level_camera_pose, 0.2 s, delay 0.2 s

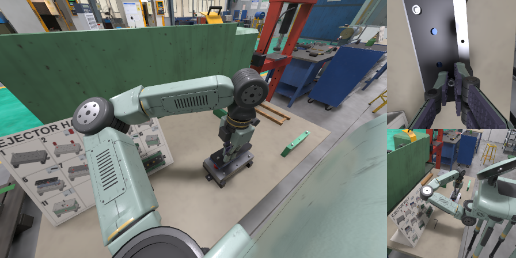R 121 372 276, 0 100 0, 44 0 -90, 8. Base. Camera 504, 0 67 74, 100 0 0
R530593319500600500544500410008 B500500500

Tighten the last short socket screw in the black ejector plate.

R530593318500600500457500410006
